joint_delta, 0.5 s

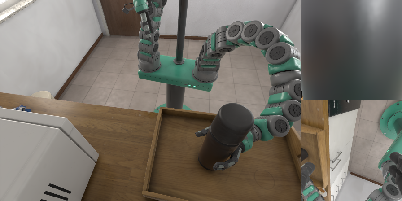R joints 13 -7 -6 21 35 35 155, 338 -80 276, 24 32 -92, -89 -31 -34, 121, tips 0 -69 146, 12 68 147, -12 69 147. L joints 13 12 19 21 65 24 -32, 754 263 141, 61 -79 0, -79 -61 0, 97, tips 0 58 145, 12 -56 147, -12 -56 147. Camera 997 186 663, -57 -26 -78, -33 94 -7

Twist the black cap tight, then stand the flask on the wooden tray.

R500500500500500500500501t500500500i500500500m500500500 L503499500500498501504526t500513500i500487500m500488500
